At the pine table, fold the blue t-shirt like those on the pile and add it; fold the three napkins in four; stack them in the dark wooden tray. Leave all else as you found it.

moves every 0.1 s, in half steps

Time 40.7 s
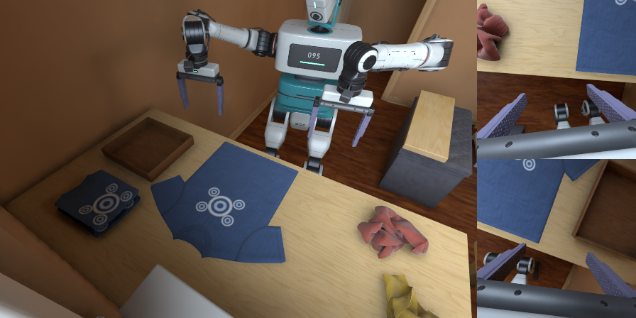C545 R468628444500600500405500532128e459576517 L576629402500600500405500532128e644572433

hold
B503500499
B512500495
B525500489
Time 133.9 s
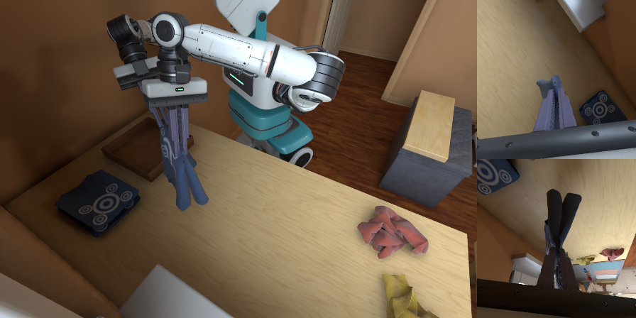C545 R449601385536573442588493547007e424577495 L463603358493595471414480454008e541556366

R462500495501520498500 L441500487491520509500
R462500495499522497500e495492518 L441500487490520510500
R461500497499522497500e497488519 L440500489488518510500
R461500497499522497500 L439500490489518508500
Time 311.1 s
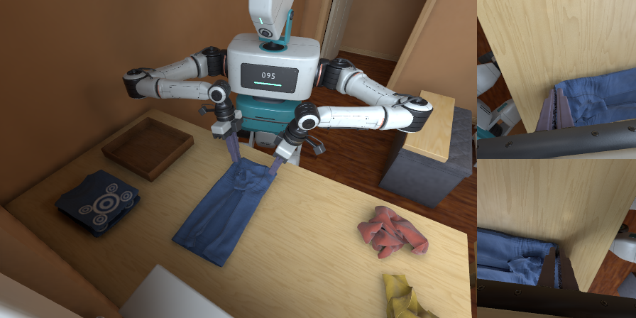C545 R499662413520596482550506586006e413603447 L530662397474596507449493414004e623599396

R483466473 L483466473495500502500
R481468472498500499500 L482468470495500504500
R484470471 L481470467495500504500
R482470470497500501500 L481470467495500502500
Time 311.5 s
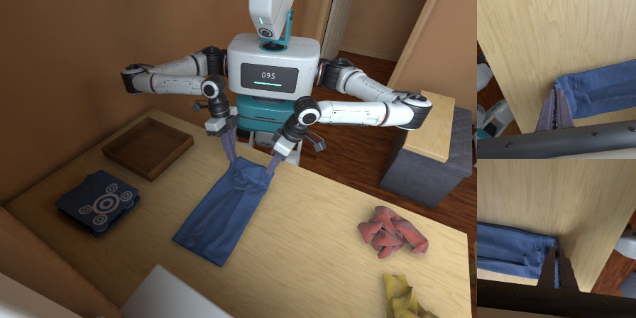C545 R495655407520596481550507586006e412600448 L526655390472596504450489414004e620596395

R482470470497500501500 L480470469495500502500
R482470470497500501500 L480470469494500503500
R482470470497500501500 L481470467494500503500
R482470470496500500500 L481470467494500503500
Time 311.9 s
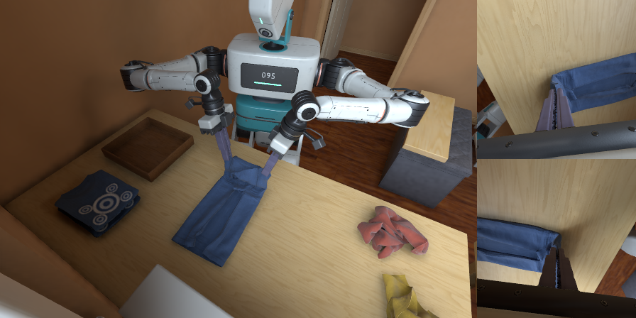C545 R491648400520596479550508586004e412597448 L522648383470595500450484415004e616593394

R482470470 L480470469494500503500
R482470470497500501500 L480470469493500505500
R482470470496500503500e503480499 L481470467493500505500
R482470470 L481470467494500503500
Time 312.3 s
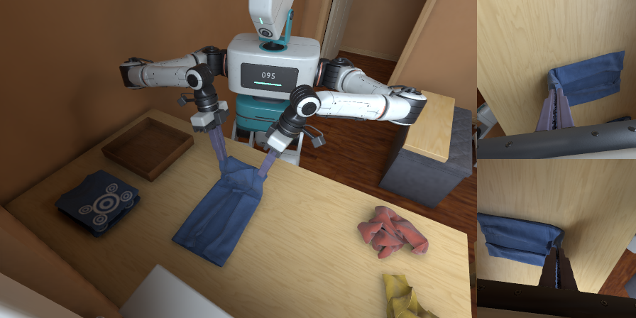C545 R487641393519595477550511586004e413594449 L518641376467594496450479416004e613591393

R482470470496500500500 L481470467494500503500
R482472470 L481472467494500503500
R485476474 L483476473495500504500
R486482479497502501500 L485482476496498503500
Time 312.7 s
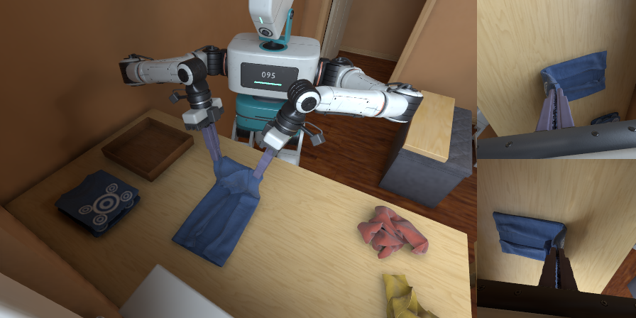C545 R483635387520595475550512586004e413592448 L514635369465593492451475417004e609589393

R488486484 L490486481496500503500
R492490489 L492490489496500503500
R498494495
L501498498
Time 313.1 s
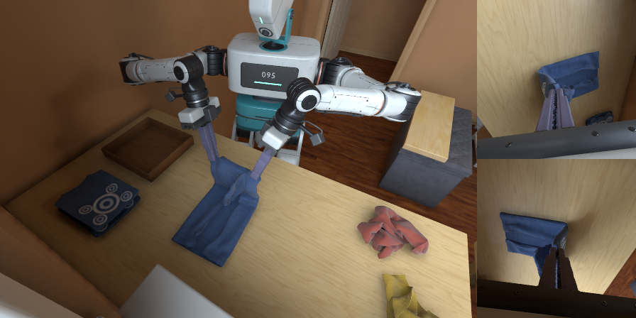C545 R482633384519595474550513585004e414591448 L512633366464593490452472417004e607588393

R500500500
L500500500
hold
hold
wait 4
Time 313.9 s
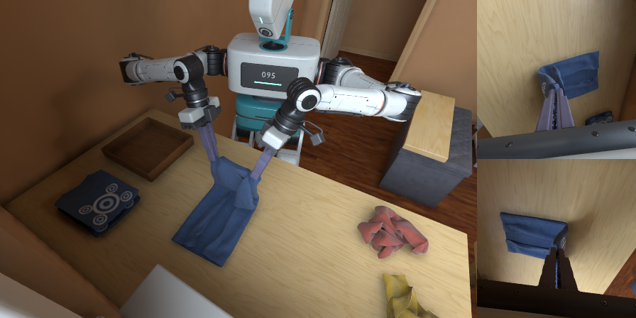C545 R482633384519595474551513585004e414591448 L512633366464593490452472417004e607588393

hold
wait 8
R495500493 L498500492
R490502485 L491502484497500501500
R485506476498500499500 L485506474495500502500
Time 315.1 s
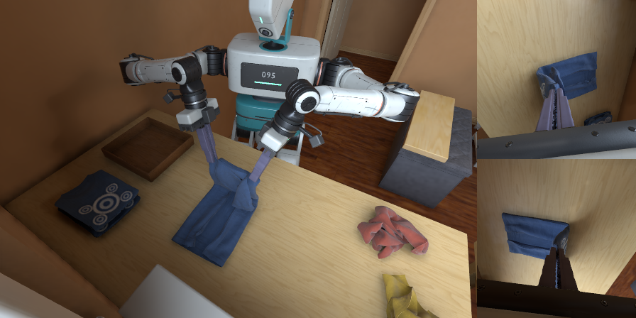C545 R480633382520595474550513585004e414592447 L511633364463592489452471417004e606588392

R481508467496498500500 L478508465494500503500
R477510463 L475510462494500503500
R478514465497500501500 L478514461493500505500
R481518467 L480520465493500505500e486504497
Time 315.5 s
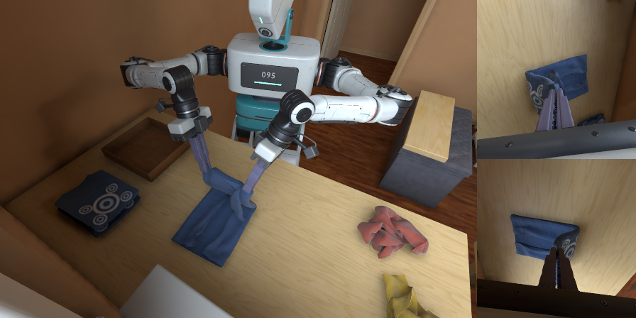C545 R476636374520594472550515585004e414594446 L506636355461591485452466419004e602590391

R482524470496500500500 L481524467494500503500e488506498
R483528473 L480526469494500503500
R483530473497500501500 L481530472494500503500
R485532474497500501500 L485532474494500503500
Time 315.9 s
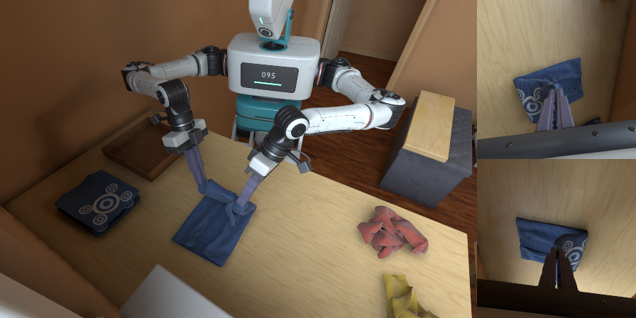C545 R472642368520594471549516585004e415597446 L502642349459589481453462420004e599592390

R484532475 L486532472494500503500
R484532475496500500500 L485532474494500503500
R485532474 L485532474494498503500
R484530475497500501500 L483530473494498503500
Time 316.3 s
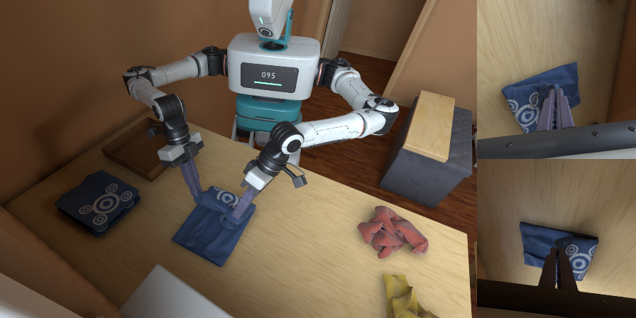C545 R469649362520593469549518585004e415601445 L498649343457587477454457422004e596597390

R485530474497502501500 L482530470494500503500
R485530474497500501500 L484530471495500504500
R485530474497500501500 L486532472495500504500
R484532475497500501500 L483532473494500503500
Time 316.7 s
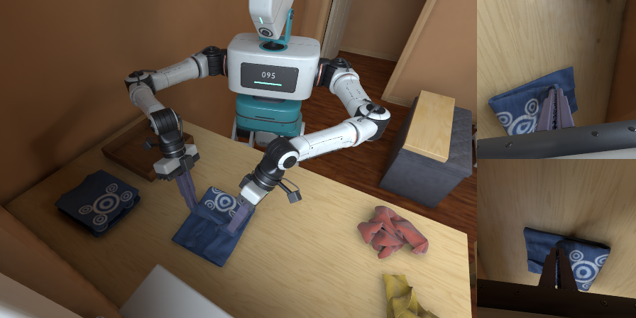C545 R465656356520593468550519585004e416604443 L495656336454585475455453424004e592601389

R484530475 L483532473495500502500
R486526479497500501500 L485526476495500502500
R489522483 L490522481
R491514486497500501500 L494514486496500503500
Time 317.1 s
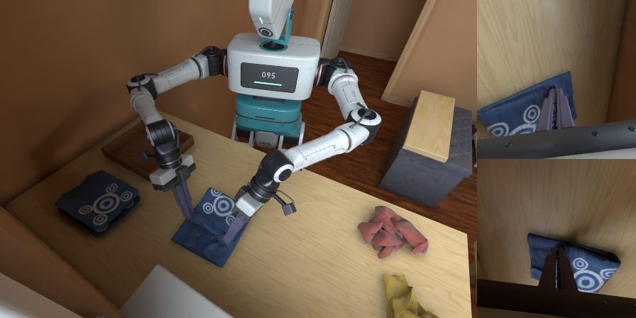C545 R463662352520592466549520585004e417607442 L492662332454584472456451425004e588605389

R496510491 L496510491
R497506496 L498506495
R498502499
hold
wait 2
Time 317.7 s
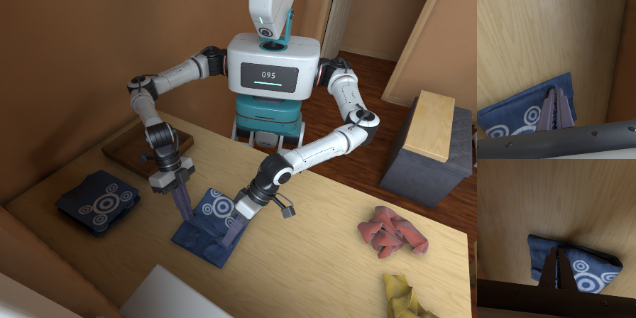C545 R462662351520592466549521584004e418607442 L491663331453584472456450425004e587606389

hold
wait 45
R496504495 L497502494
R494506490 L494504490
R491506486 L493504487
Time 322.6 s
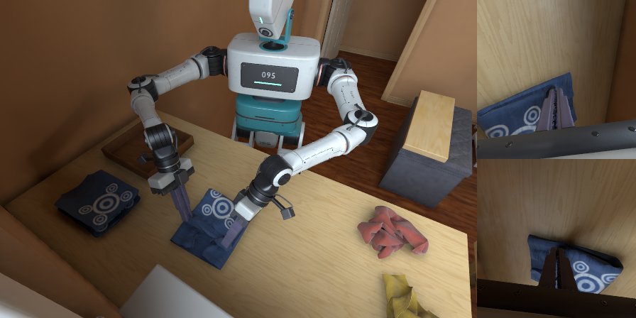C545 R462663350520592466549521585004e418608441 L491663330453584472456450425004e586606390

R490504485 L493502487497498501500
R491504486 L493502487
R495504488497500501510 L494504490497500501510
R494502490 L494500490
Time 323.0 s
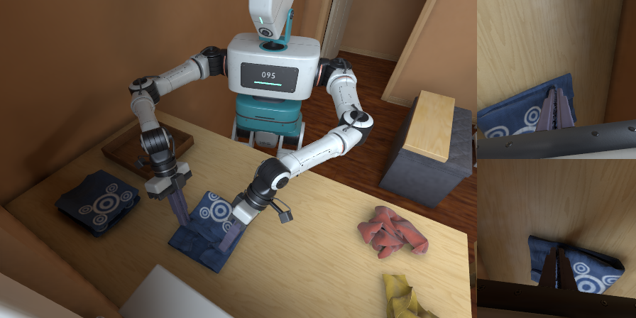C545 R460664347520592465549521584004e419608440 L489664327453583471457449426004e583607390

R493500492499500502520 L494496490497500501521
R494500490499500502500 L494496490
R494500486 L491496491499500502515
R496500482 L488498489499500502500
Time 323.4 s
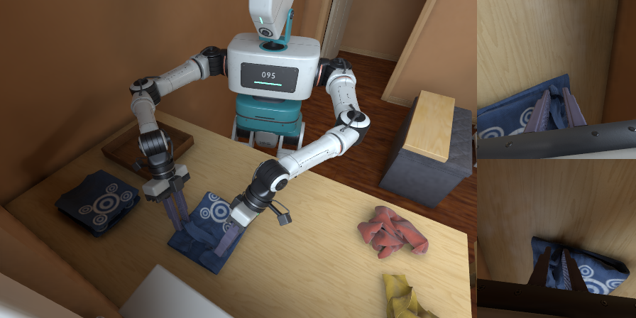C545 R459664344519592465549522584024e421608439 L488663325452582470457448426027e581607390

R495498479497500501500 L485500485
R493498476 L484500483497500501500
R490500472499500502503 L483500482
R490500472 L483500477
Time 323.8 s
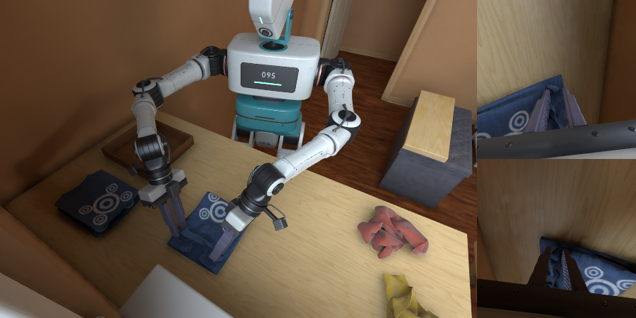C545 R457664339518592464549523584024e424608435 L485662321452582469457447427027e574607391

R487500473 L483500477497500501500
R485500476497500501500 L485500481
R488498480 L489500483
L495500488
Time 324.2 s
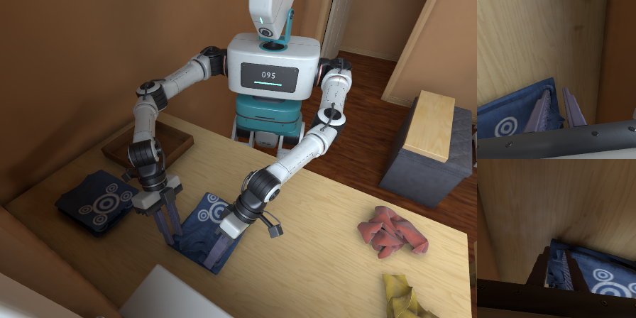C545 R454664334518591464549524584027e428607432 L481662317451581468457446427027e564607394

R500500496
hold
R500500500
L498500499
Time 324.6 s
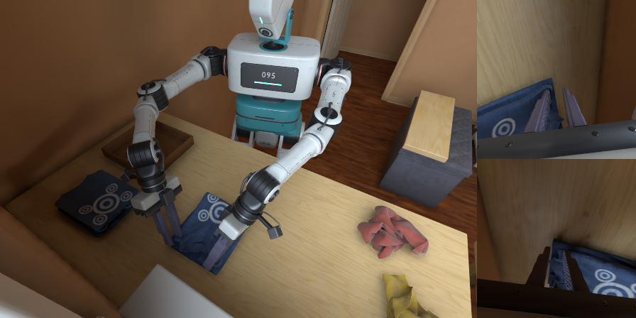C545 R454664333518591463549524584027e429607432 L481662316451581468457446428027e563607395

R498498499 L496500495496500503500
R499496497 L491500491493500505500
R499492497 L490502485493500505500
R496488498 L488500484493500505500
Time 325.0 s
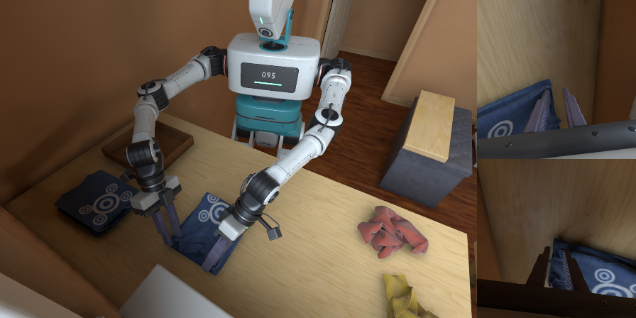C545 R454663333518591463549524584027e429607432 L480662315449579465458443429027e563608395

R496484503 L490498485493500505500
R498480504 L491498486493500505500
R497476505 L494490490494500503500
R499472506 L499480493495500502500
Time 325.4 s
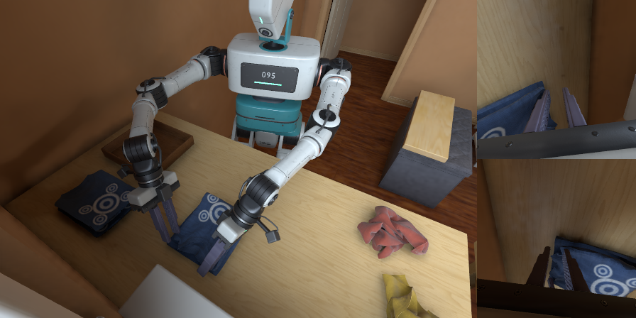C545 R453658334518591463549524584027e428605432 L478661312446575461461437433027e563609395

R502470510501500498500 L508468498500498500500
R502470513504500497500 L515460506504498497500
R501470512 L518456514507500495500
R502474510504500497500 L520460518511502492500
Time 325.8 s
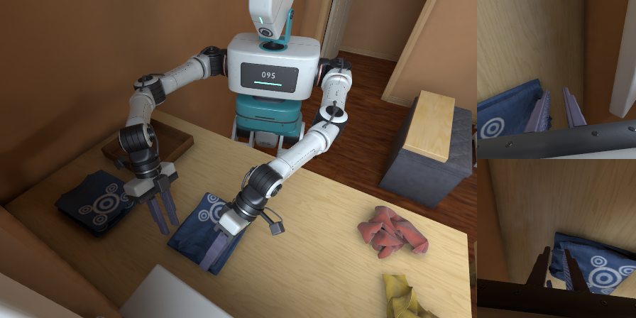C545 R454652336519591464549523584027e427602433 L481653313448577462460439431027e566604394

R501482507 L518470517510502494500
R502488505 L512482511506500497500
L506492506
R500498500
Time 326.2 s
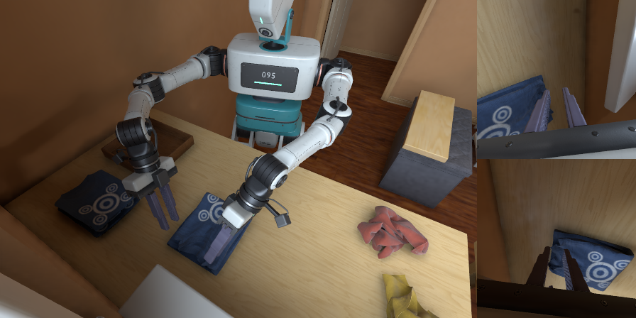C545 R454649337520592465549521584027e427601433 L483649315450580466458444429027e567601393

hold
hold
L502500501
R503500499 L504500500502500501500 B500500499
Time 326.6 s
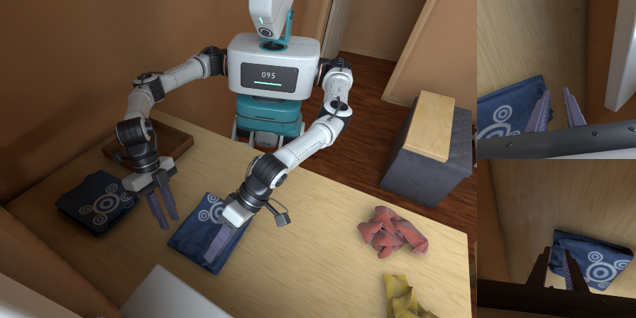C545 R454649337520592466549521584027e427601433 L484648315450580466458444429027e568601393

R505500498 L505500498 B501500497
R507500499 L507500499500498500500 B502500494
R509500500502498501500 L511502501 B502500491
R514500499 L516500500500498500500 B502500489
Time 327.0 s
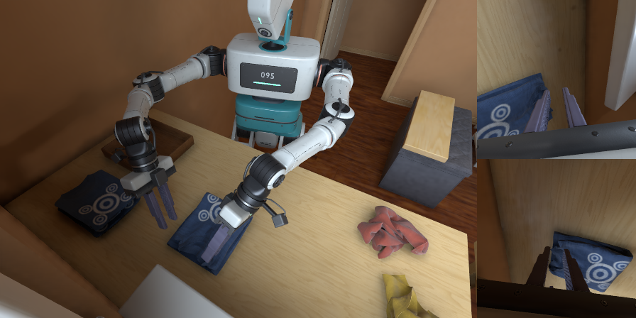C545 R452649338519592466550521584027e427600434 L482649316450580467457444429027e569601391

R520500497500496500500 L522500501500496500500 B503500487
R523502494500496500500 L528500499500496500500 B504500485
R529502493500496500500 L533500497500496500500 B504500483
R534500491500494500500 L538500497500494500500 B504500481
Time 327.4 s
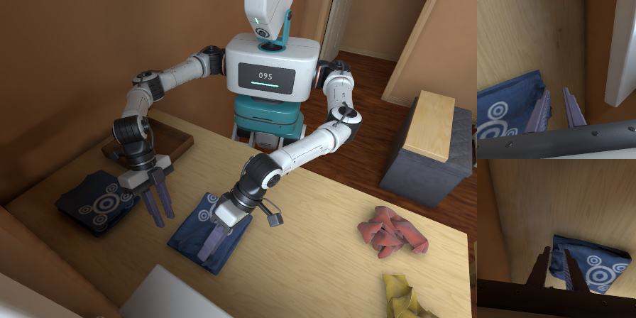C545 R450649339518592465552521583027e426600435 L479649316449580468456444430027e572601386

R537498490500492500500 L542498498500494500500 B505500479
R540500489500492500500 L546500495500494500500 B505500478
R543502487500492500500 L551502493500492500500 B505500478
R547500484500492500500 L553500494501492498500 B505500478
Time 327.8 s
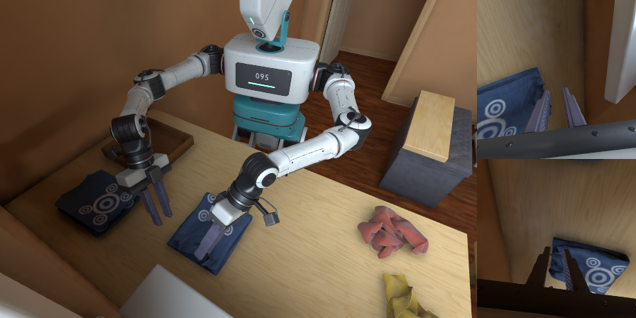C545 R449649340518592465552521583027e427600437 L478649317449580468456444430027e575601379

R550498483500492500500 L556500493501492498500 B506500478
R550500483500492500500 L556500493502492501500 B506500478
R549500485500492500500 L557500492502490501500 B505499478
R547500484498492499500 L554500492500492500500 B505499479
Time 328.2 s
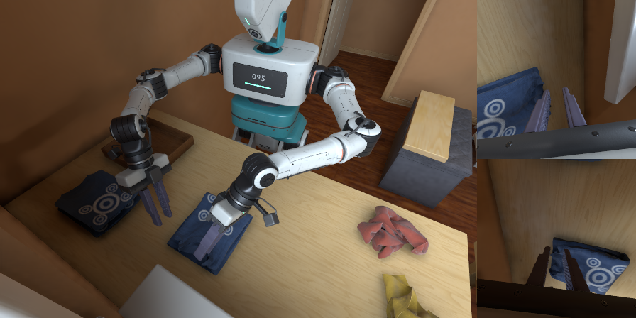C545 R448649340518592465553521582027e429600437 L477649317449580468456444430027e579600373

R545500483498492499500 L551500493500492500500 B505500480
R546500482500492500500 L553500490501492498500 B504500481
R545498483500492500500 L553500490501492498500 B503500483
R540498485500492500500 L547498493500494500500 B503500485
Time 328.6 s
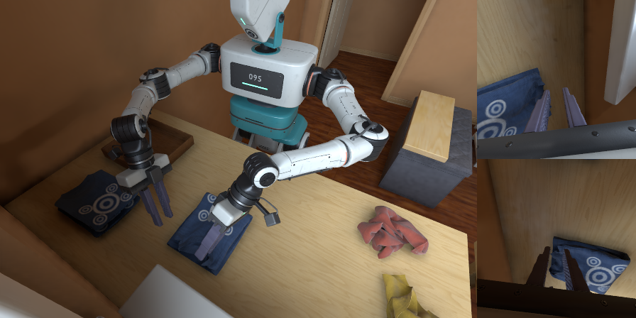C545 R449649340519592465552521583027e432599437 L478648317449580468456444430027e581600368

R537500486500492500500 L540500492500494500500 B503500487
R534500487500494500500 L536502492500494500500 B503500490
R526500489500496500500 L532500495500494500500 B502500492
R522500489500496500500 L526500494500496500500 B501500494
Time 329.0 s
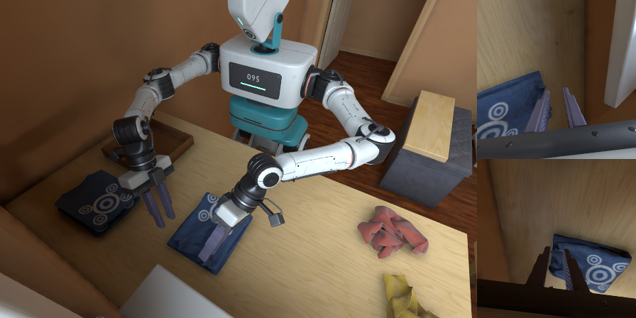C545 R451649339519592466551520584027e435599436 L481649316450580467457444429027e584600366

R518500492 L518500496
R513500493500498500500 L515500497500498500500
R510500494 L513500498500496500500
R506500497500498500500 L506500497
